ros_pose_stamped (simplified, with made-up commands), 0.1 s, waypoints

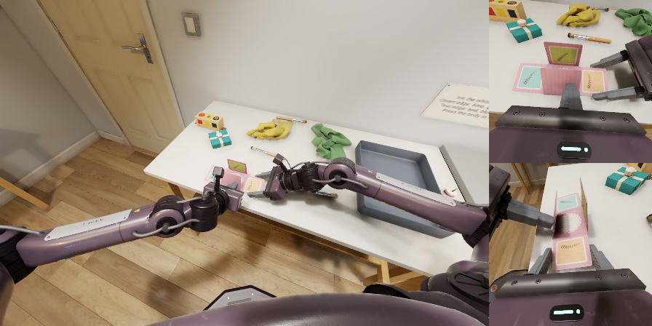R 484 -109 15, 40 68 -61, 87 -50 0, 72. L 479 -32 38, 71 -41 -57, -50 -87 0, 0. Base. Head -9 48. Camera 132 -13 545, 66 -11 -75, -16 -99 0
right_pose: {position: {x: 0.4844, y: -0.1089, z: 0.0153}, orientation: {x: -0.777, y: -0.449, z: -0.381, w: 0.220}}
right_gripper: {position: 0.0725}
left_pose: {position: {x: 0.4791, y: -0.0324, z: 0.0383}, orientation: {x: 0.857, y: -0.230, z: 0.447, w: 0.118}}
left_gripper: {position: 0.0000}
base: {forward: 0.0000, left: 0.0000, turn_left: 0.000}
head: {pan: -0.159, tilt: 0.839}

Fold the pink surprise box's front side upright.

right_pose: {position: {x: 0.4842, y: -0.1089, z: 0.0143}, orientation: {x: -0.778, y: -0.450, z: -0.380, w: 0.221}}
right_gripper: {position: 0.0635}
left_pose: {position: {x: 0.4982, y: -0.0435, z: 0.0275}, orientation: {x: 0.858, y: -0.229, z: 0.445, w: 0.119}}
left_gripper: {position: 0.0017}
base: {forward: -0.0001, left: 0.0001, turn_left: 0.000}
head: {pan: -0.157, tilt: 0.837}
